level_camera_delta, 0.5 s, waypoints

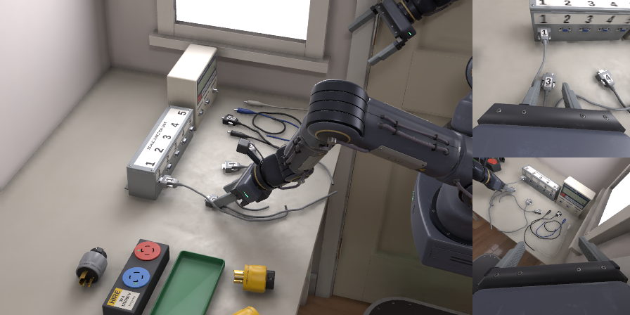R 343 800 1551, -76 65 -7, -34 -30 89, 110. L 2 1026 1215, -66 69 30, 42 0 91, 44. Camera 1058, 2 60 80, 100 -3 0

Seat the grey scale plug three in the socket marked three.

R500500500 L500513501500500500473
